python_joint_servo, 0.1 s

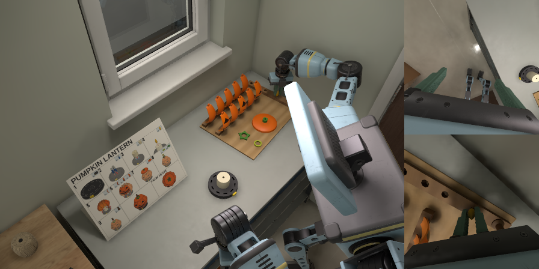R joints 113 125 -97 87 -84 76 -132, 122 -751 50, 0 0 -100, -100 -5 0, 15. L joints 152 37 -95 96 -65 100 -119, 494 179 307, 0 0 -100, 0 -100 0, 110. Torso joints 337. Base. Camera 574 527 1262, -3 -64 -77, -100 5 -1
right.servo_j([1.979, 2.190, -1.701, 1.527, -1.469, 1.324, -2.297])
right.gripper.move(0.015)
left.servo_j([2.646, 0.643, -1.654, 1.680, -1.130, 1.752, -2.081])
left.gripper.move(0.110)
torso.move(0.337)
base.move(0.000, 0.000, 0.000)

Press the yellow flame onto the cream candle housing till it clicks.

right.servo_j([1.945, 2.200, -1.625, 1.580, -1.462, 1.369, -2.268])
right.gripper.move(0.000)
